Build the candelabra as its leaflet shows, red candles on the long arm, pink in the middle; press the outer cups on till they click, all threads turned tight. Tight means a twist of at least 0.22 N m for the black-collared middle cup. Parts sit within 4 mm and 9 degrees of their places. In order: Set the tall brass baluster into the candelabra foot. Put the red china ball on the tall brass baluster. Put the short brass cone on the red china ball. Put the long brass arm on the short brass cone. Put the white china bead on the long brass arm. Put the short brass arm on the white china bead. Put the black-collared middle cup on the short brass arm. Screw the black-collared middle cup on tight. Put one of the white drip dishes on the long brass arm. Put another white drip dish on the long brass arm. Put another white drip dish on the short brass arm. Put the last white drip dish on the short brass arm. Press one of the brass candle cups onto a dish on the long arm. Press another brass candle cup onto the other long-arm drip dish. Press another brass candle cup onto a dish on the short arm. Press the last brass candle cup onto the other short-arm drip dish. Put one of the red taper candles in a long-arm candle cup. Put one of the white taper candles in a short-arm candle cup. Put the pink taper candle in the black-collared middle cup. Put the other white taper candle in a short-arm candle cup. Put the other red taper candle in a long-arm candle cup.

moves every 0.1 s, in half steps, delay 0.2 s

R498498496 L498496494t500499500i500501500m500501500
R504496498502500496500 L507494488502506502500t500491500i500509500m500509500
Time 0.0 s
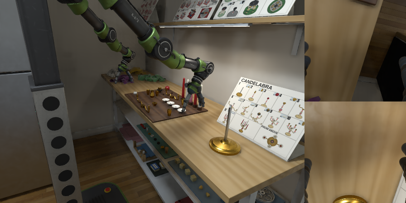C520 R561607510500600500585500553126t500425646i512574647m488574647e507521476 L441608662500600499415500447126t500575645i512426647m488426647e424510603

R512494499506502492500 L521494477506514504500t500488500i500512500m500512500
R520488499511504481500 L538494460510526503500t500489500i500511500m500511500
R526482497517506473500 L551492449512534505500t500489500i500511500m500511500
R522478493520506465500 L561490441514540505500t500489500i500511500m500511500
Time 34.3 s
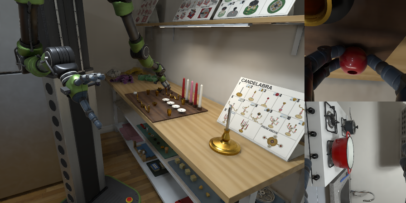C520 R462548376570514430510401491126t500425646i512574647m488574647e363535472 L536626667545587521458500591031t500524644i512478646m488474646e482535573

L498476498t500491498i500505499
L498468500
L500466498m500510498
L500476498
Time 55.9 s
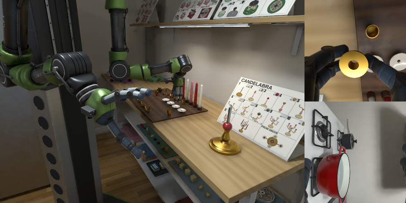C520 R492548342581514442511401492126t500425646i512574647m488574647e379535421 L541598520496600498484502599019t500519646i512482646m488482647e461548494

L574452388494540502500
L574450388496540502500
L572450388496540502500
L572450388496538502500
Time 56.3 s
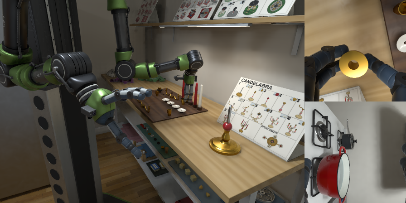C520 R492548342581514442511401492126t500425646i512574647m488574647e379535421 L553590501493600497507503600019t500519646i512482646m488482647e471548493

L570452388496538502500
L570452388498538502500
L570452388498540502500
L570450390498540502500
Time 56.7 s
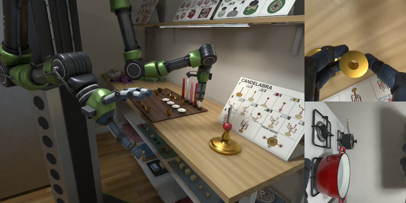C520 R492548342581514442511401492126t500425646i512574647m488574647e379535421 L566582482491600498529505596019t500519646i512482646m488482647e485546489

L570450390498540502500
L570450390498538502500
L568452390498538502500
L566458392498538502500
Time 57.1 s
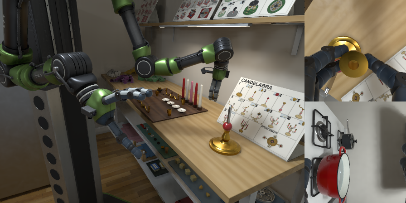C520 R492548342581514442511401492126t500425646i512574647m488574647e379535421 L578574463488599500550506586019t500519646i512482646m488482647e499541480

L555478411498532502500
L535508440498520502500
L516524469498510500500
L505520490
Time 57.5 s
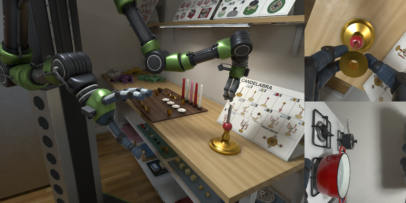C520 R492548342581514443511401492126t500425646i512574647m488574647e379535421 L588570447486599502566507575019t500519646i512482646m488482647e509534471

hold
hold
hold
hold
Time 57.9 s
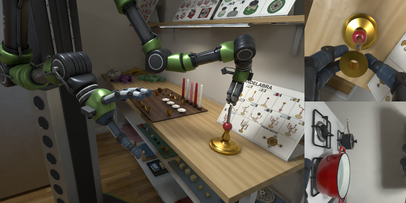C520 R492548342581514443511401492126t500425646i512574647m488574647e379535422 L589573445487599502567508574019t500519646i512482646m488482647e510533471

L498500502
L496500504502500502500
L492502508
L493502512502500504500
L491504513
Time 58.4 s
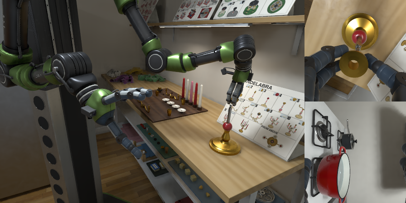C520 R492548342581514443511401492126t500425646i512574647m488574647e379535421 L589574446486599502567508574019t500519646i512482646m488482647e510534471

L493506510502500504500
L492508508
L496510506
L496512504
